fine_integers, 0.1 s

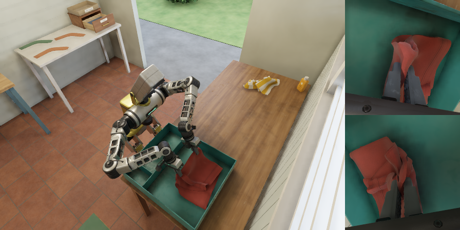R 499 -218 104, 43 0 -90, -90 0 -43, 7. L 499 -42 105, 42 0 -91, 91 0 42, 7. Base. Camera 824 -615 1180, -44 51 -74, 79 61 -5
49898,-21804,10449,-19732,19741,-4404,665,49891,-4238,10495,19750,19791,4373,746,0,0,0

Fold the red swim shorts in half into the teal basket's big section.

49419,-21804,10059,-19846,19862,-4232,515,49510,-4238,10004,19854,19896,4215,558,-23,1,0
